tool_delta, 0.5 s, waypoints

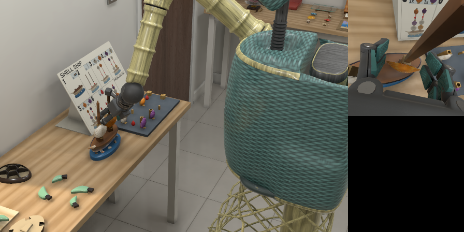R -245 1011 1708, -47 75 46, 71 1 70, 74. Base. Camera 1134, 1 50 86, 100 -2 0

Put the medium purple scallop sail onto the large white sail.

R522521413508484486500 B500500500
